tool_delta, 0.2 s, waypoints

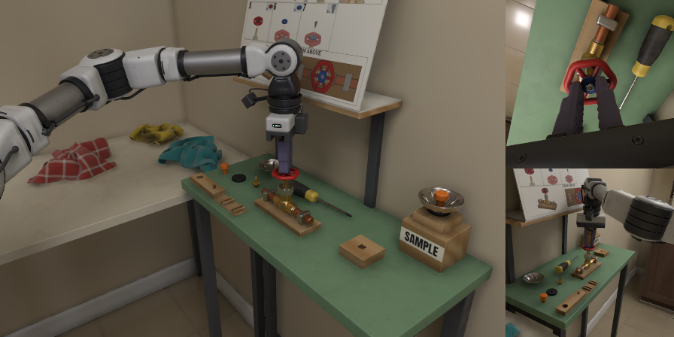R 55 356 775, 1 100 0, 34 0 94, 15. Camera 485, -2 42 91, 100 4 0

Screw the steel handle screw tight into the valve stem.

R500500500
